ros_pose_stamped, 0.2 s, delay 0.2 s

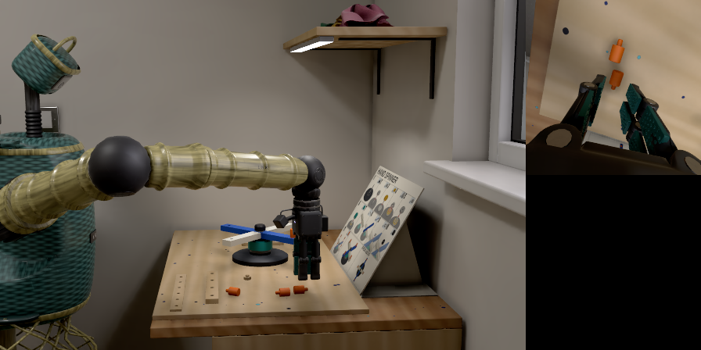R 782 -280 71, 0 -1 -100, -19 98 -1, 34. Camera 695 -1840 519, -1 99 -14, 100 1 -1
pose: {position: {x: 0.7821, y: -0.2802, z: 0.0705}, orientation: {x: -0.096, y: 0.995, z: -0.003, w: 0.001}}
gripper: {position: 0.0344}

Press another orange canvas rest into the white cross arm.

pose: {position: {x: 0.7816, y: -0.2819, z: 0.0673}, orientation: {x: -0.096, y: 0.995, z: -0.002, w: 0.002}}
